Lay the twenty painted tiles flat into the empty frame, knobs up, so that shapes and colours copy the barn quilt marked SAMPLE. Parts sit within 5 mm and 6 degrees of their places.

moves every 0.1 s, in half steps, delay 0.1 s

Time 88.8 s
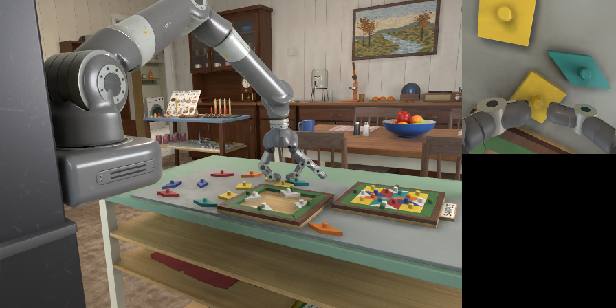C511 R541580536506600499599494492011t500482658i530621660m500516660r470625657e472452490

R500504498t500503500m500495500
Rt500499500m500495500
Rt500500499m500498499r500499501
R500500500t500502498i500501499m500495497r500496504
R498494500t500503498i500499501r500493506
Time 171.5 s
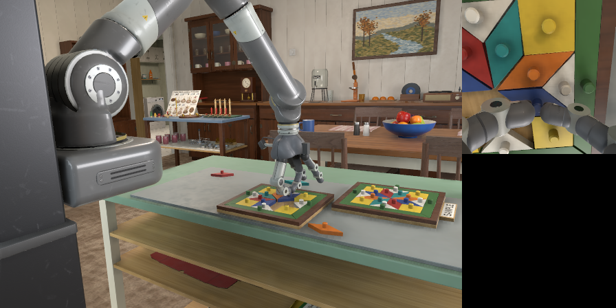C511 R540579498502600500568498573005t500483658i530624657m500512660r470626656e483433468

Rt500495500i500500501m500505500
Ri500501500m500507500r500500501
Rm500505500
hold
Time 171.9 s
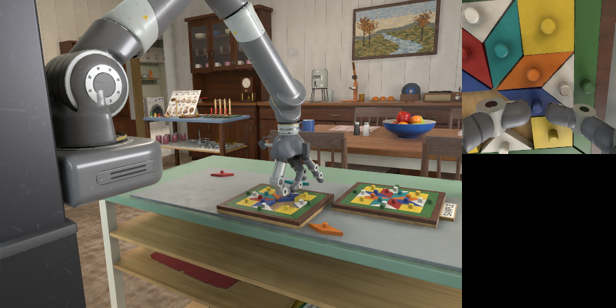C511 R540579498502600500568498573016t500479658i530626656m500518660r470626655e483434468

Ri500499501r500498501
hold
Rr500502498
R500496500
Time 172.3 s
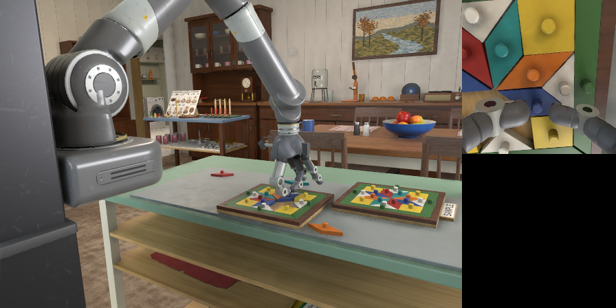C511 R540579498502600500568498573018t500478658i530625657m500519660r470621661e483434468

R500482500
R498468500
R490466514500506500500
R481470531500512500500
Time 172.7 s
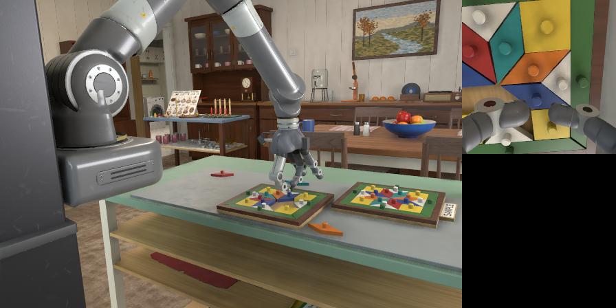C511 R539573499502600501569498572018t500478658i530625657m500519660r470623658e480430467

R466482554500516500500
R455496570500520500500
R448502581500524500500
R445500588500526500500
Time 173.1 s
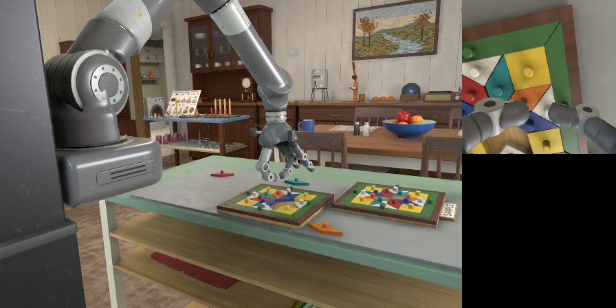C511 R530571514502600501580498561018t500478658i530625657m500519660r470623658e471431474

R443498588502528498500
R441500589502528498500r500502498
R442500591502528500500
R443500588502528500500
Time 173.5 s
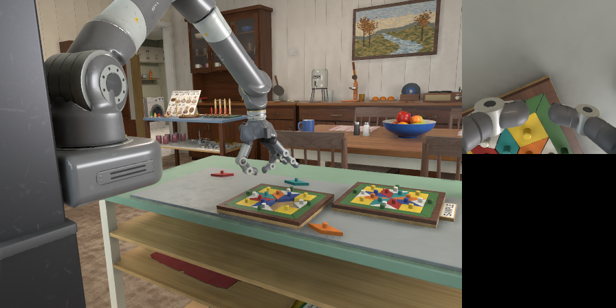C511 R517571534503600501591497541018t500478658i530625657m500519660r470623658e461436484

R443500588502526498500
R443500588502526498500
R444500590502526498500
R446500590502526500500
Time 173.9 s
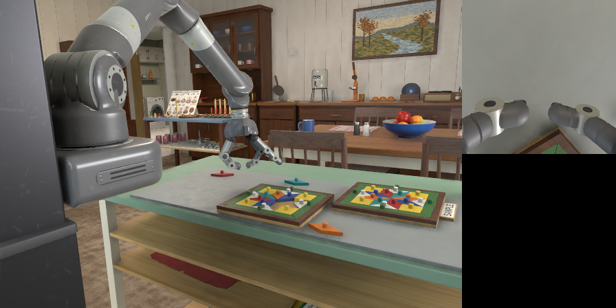C511 R505571554505600500598495521018t500478658i530625657m500519660r470623659e450444493

R444504590502528500500
R445510588502528498500
R448520579502524498500
R456526568502520500500
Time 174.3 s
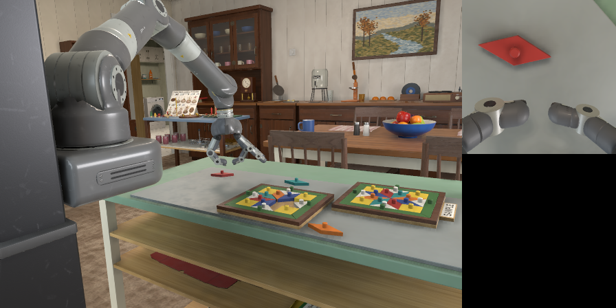C511 R493573574506600499600494500018t500478658i530625657m500519660r470623659e443456501

R470524550502514500500
R481520531502508500500
R490510514502504500500
hold
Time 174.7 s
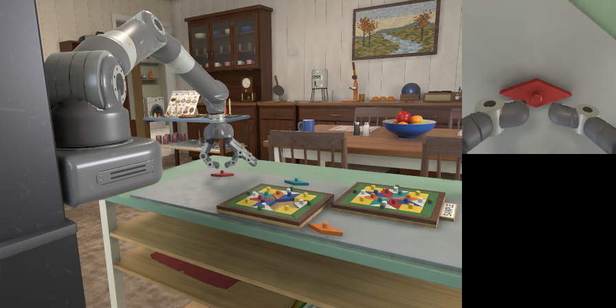C511 R488577581506600499600494492018t500478658i530625657m500519660r470623659e441464505

R502498500
hold
R500502500t500504500m500496500r500502498
R502512500t500505500m500495500
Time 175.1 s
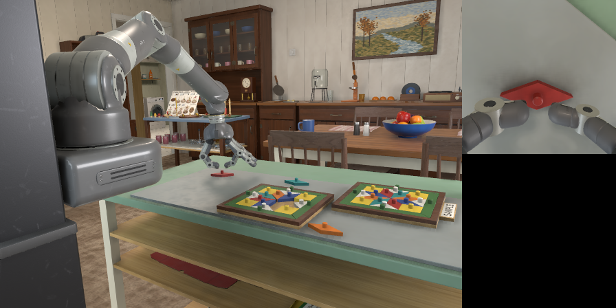C511 R488577581506600500600494492017t500479658i530625657m500519660r470623659e441464505

R502522500t500505500m500495500
R502520500t500504500m500495500
R502512500t500504500m500495500
Rt500504500m500495500
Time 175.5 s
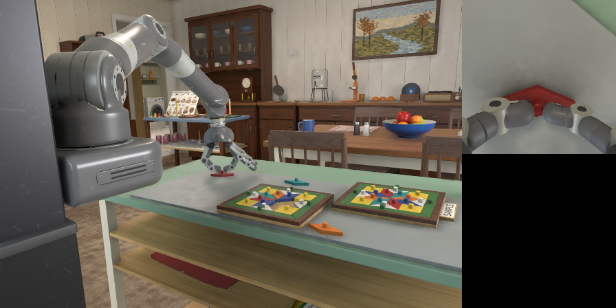C511 R489581581506600500600494492006t500484658i530625657m500513660r470622660e442466505

Rt500499499m500499499
R500502498t500501498i500498501m500496497r500501499
Rt500502498i500495504m500495497r500498501
R500492500i500494505r500496503
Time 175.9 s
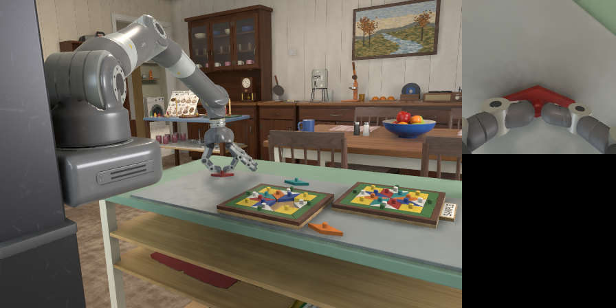C511 R489581581506600500600494492005t500484658i530622659m500512659r470620661e441466505

R500482500t500503499i500492506r500497503
R500466500i500492506m500495498r500499501e489484496
R500454498t500504498i500492506m500494497r500499500
R498454500t500505498i500492505m500493497r500497502
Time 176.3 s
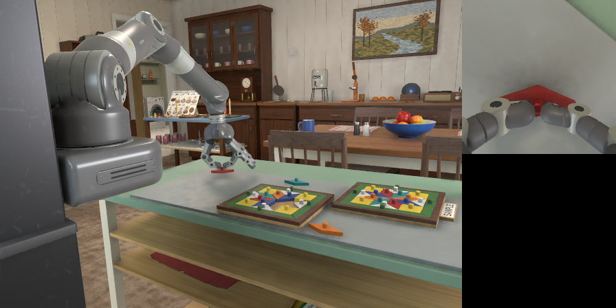C511 R489574581506600500600494492005t500484658i530613666m500512660r470615665e440462504

R500466500t500505497i500492505r500495503
R500482500i500492505m500492496r500492505
Ri500492505r500492505
Ri500492505r500492505
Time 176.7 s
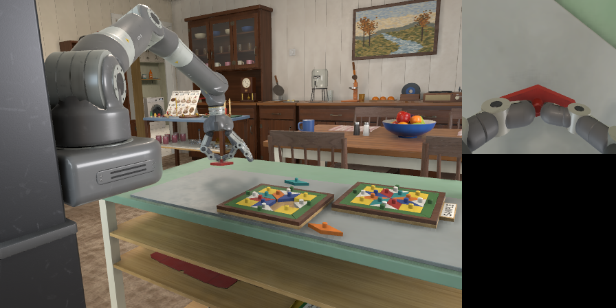C511 R488570581506600500600494492005t500484658i530604672m500512660r470607670e440460503

Ri500493504r500492504
Ri500506497r500505497
Ri500506497r500505497
hold
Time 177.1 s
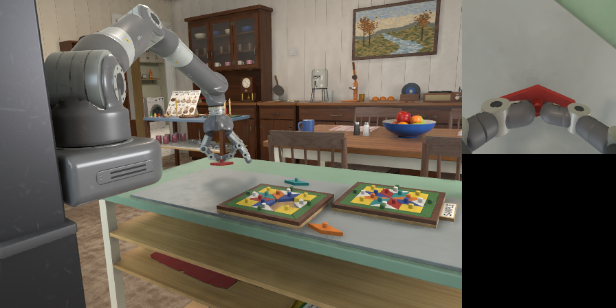C511 R488570581506600500600494492005t500484658i530605672m500512660r470608670e440460503

Ri500505497r500505497
Ri500505497r500505496
Ri500505497r500505496
Ri500505496r500505496
Ri500504497r500505496
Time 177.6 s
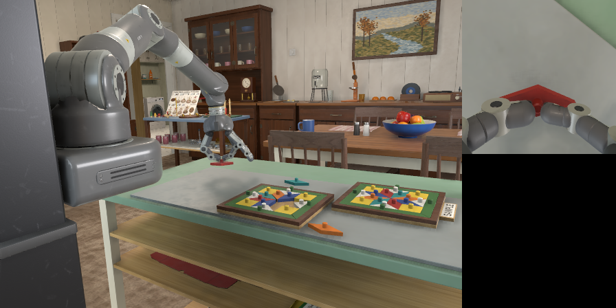C511 R488570581506600500600494492005t500484658i530610669m500512660r470613666e440460503

hold
hold
R510500484i500511492r500507494
R521500466500502500500
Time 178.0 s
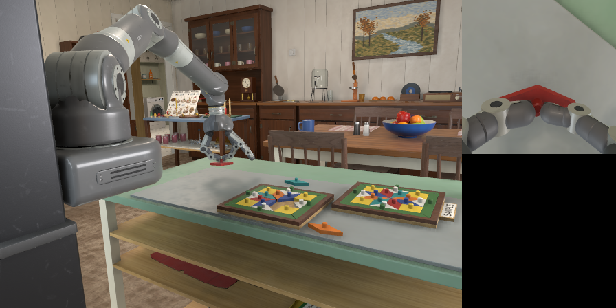C511 R489570580506600500600494493005t500484658i530615665m500512660r470617662e440459503

R532498446i500510492
R539498431500502500500i500507494
R545500418500504500500r500501500
R551500413498504500500
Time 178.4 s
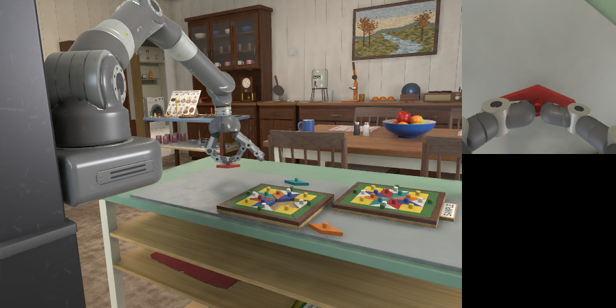C511 R497570565506600500599494490005t500484658i530626656m500512660r470623658e442450498

R552498410498504500500
R550500411498504500500
R550500411498504500500
R552500410498506502500
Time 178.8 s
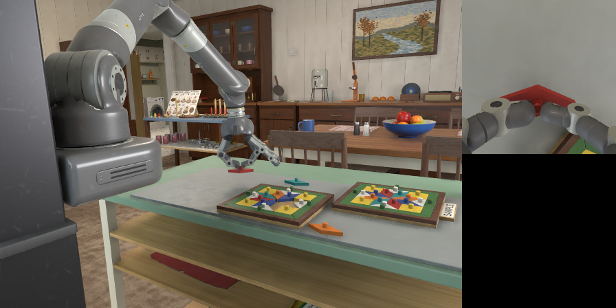C511 R509570545506600499599494488005t500484658i530626656m500512660r470623658e448441492

R553498412
R552498410500504500500
R550500411500504500500
R551500413498504500500
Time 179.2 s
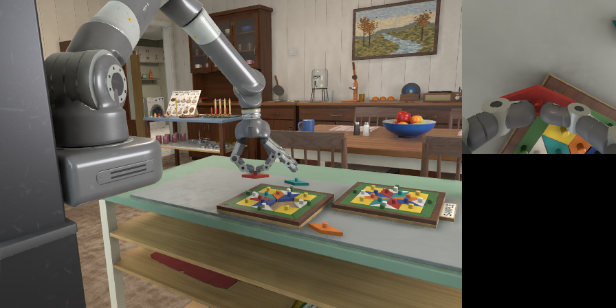C511 R520570525505600500599495484005t500484658i530626656m500512660r470623658e456435485

R551500413498504500500
R550500411498504500500
R550500411498504500500e534490474
R551500413498504500500e534492474
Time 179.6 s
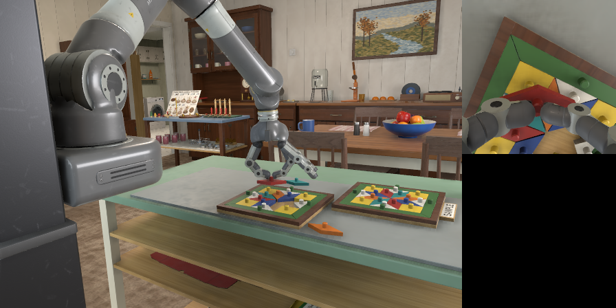C511 R531570506504600499598495482005t500484658i530626656m500512660r470623658e464431478

R546502422500504500500e534494474
R540504433500504500500
R528508451
R517512469498502500500
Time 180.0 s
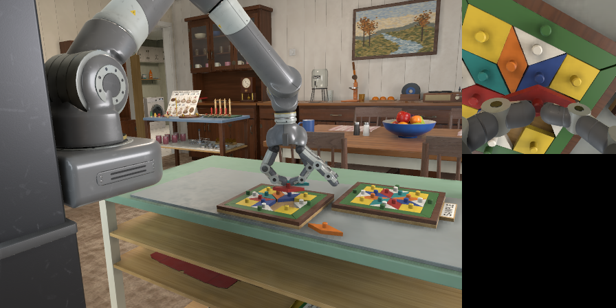C511 R540571491504600499598496479005t500484658i530626655m500512660r470623658e471430473

R508520485
R503524495
R500516500
hold
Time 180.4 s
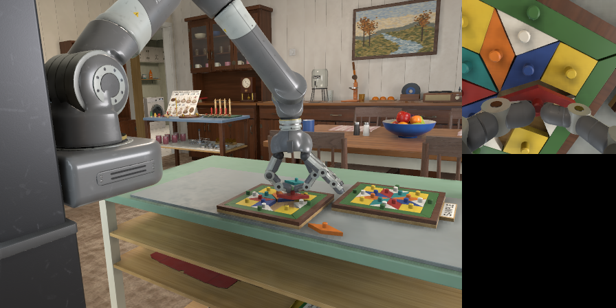C511 R541575489504600498598496478005t500484658i530626655m500512660r470623658e474433474

hold
R500500500502500500500
hold
hold
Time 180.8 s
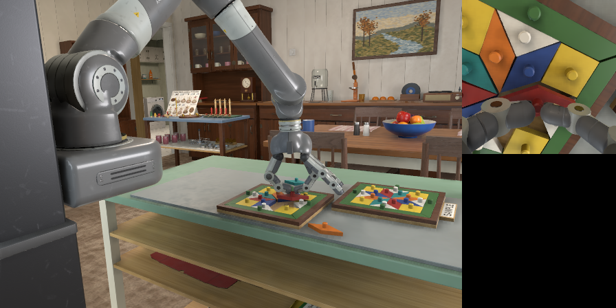C511 R541575489504600498598496478005t500484658i530626655m500512660r470623658e474432474

hold
R502502500
R502506500
R500510500
R502512500
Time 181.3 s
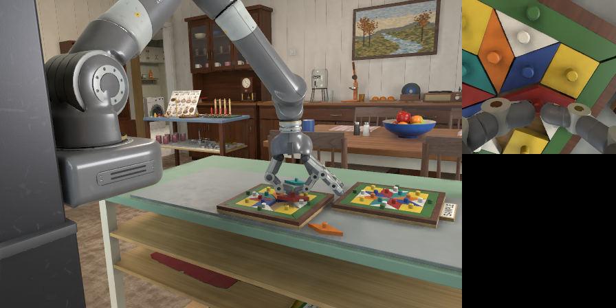C511 R541576489504600498598496479005t500484658i530626655m500512660r470623658e475433474

R504510499
R506508499
R504508499
hold
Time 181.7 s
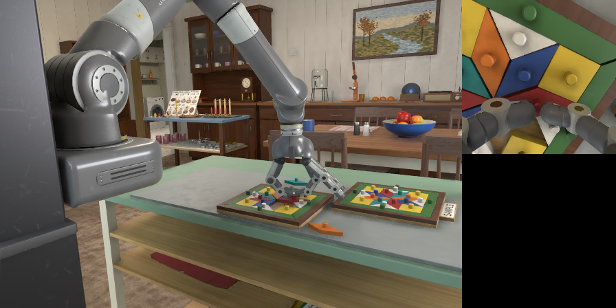C511 R542579489504600498598496478005t500484658i530626655m500511660r470623658e476435475

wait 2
Rt500503499m500496498r500502499
Rt500500501m500499500r500501500
Rt500498500m500502500
Rt500497500m500503500
Rt500495500m500505500
Rt500495500i500499500m500507500
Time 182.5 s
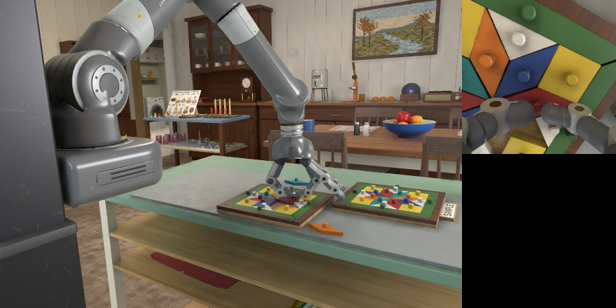C511 R542579489504600498598496478008t500482658i530626655m500513660r470623658e476435475

Rt500497500i500499501r500501499
hold
hold
Ri500499501
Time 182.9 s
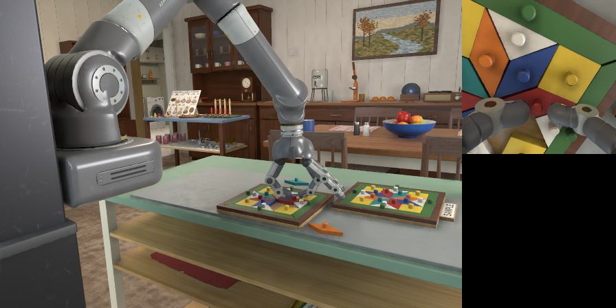C511 R542579489504600498598496478018t500479658i530626656m500519660r470624657e476435475

hold
R500498500
R500488500
R500474500
R501466508
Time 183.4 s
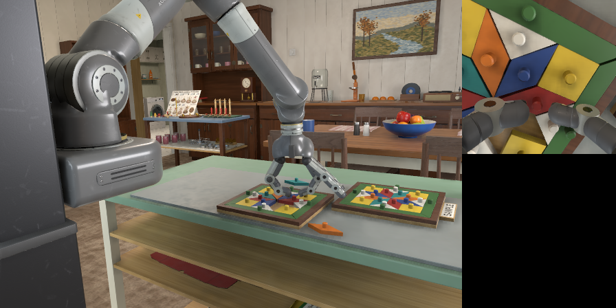C511 R542576489504600499598496479018t500478658i530625657m500520660r470624657e475433474

R506468523
R509476545500502500500
R513490565500504500500
R515498579
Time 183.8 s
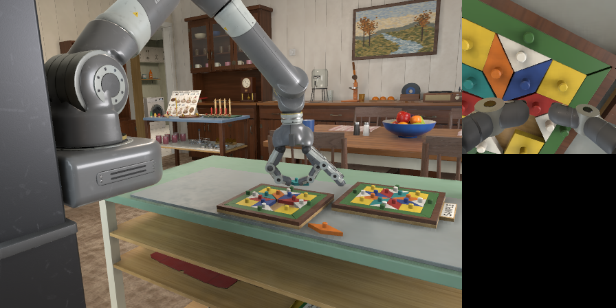C511 R544571498504600499597496477018t500478658i530625657m500520660r470624657e472434476

R518502588500504498500
R519500594500504498500
R517500594500504498500
R519502594
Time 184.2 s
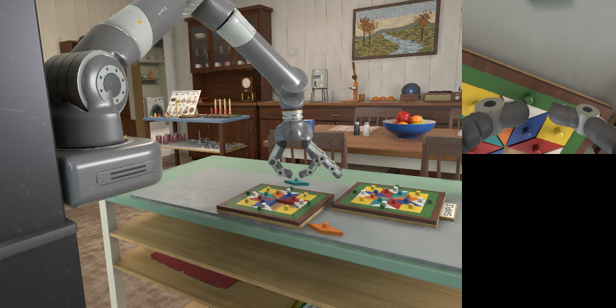C511 R548571518505600498596495474018t500478658i530625657m500520660r470624657e472444485

R519506594502504500500
R516514589502504500500
R515522577502502498500
R512526563502502498500
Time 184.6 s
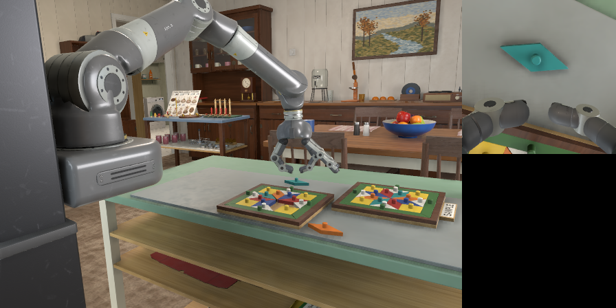C511 R552574538505600497596494472018t500478658i530625657m500520660r470624657e475458492

R509524543
R506516523
R503506508
hold
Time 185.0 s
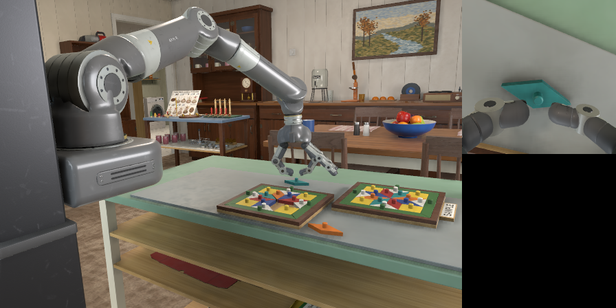C511 R553577544505600497596494471018t500478658i530625657m500520660r470624657e477465494

hold
hold
R500512500502502500500t500506500m500495500
R502522500
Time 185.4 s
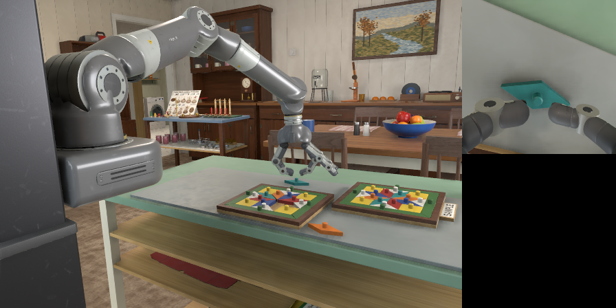C511 R553578544506600498595494470017t500479658i530625657m500519660r470624657e477465494

R502520500m500495500
R500510500t500504500m500495500
Rt500503500m500495500
R500500500t500504500m500495500
